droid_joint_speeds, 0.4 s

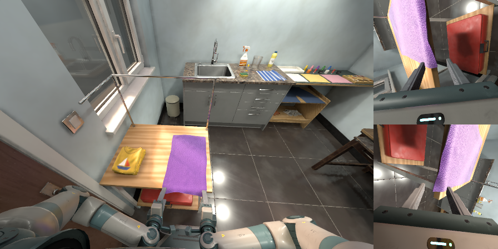R joints 20 27 -104 113 -37 -94 12, 348 -80 807, 79 0 -62, 62 1 79, 66. L joints 27 35 -114 117 -37 -93 22, 348 157 805, 79 0 -61, -61 0 -79, 66. Torso joints 901. Base. Head 4 45. Camera 134 6 1628, 70 5 -71, 7 -100 0

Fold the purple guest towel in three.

[0.04, 0.00, 0.03, -0.04, 0.03, 0.05, 0.01, 0.56, 0.06, 0.00, 0.01, -0.03, 0.06, 0.05, 0.01, 0.56, 0.000, 0.000, 0.000, 0.000, 0.00, 0.00]
